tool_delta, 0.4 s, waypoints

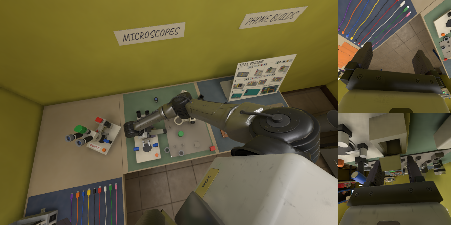R -119 815 178, 55 83 10, -18 0 98, 54. L -367 503 -237, 0 100 0, 64 0 77, 94. Base. Head -50 69. Camera 1645, 0 93 36, 100 0 0

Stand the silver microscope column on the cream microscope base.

R500499518500500500500 L500500500 E500500
